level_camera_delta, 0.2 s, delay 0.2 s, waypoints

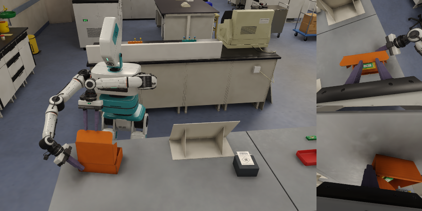R -455 1114 996, 64 77 -2, 3 1 100, 0. L -380 870 1075, -4 93 -37, -100 0 9, 49. Base. Camera 1164, 0 55 83, 100 -1 0

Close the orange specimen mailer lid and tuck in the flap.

R500500500500500500500 L500560530487500500500 B500500500
